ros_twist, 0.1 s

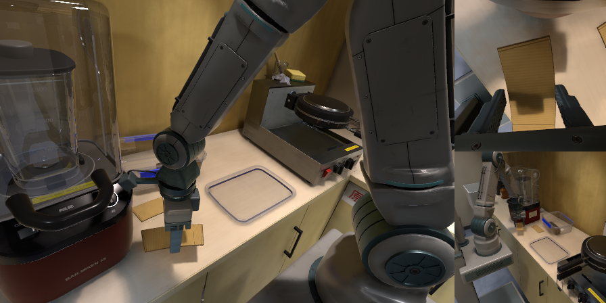R 372 191 65, 0 0 -100, 91 -42 0, 60. Camera 60 392 504, 60 -62 -51, -64 -75 16

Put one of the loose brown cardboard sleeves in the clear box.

twist: {linear: {x: 0.093, y: -0.108, z: 0.175}, angular: {x: 0.01, y: -0.01, z: 0.15}}
gripper: {position: 0.058}
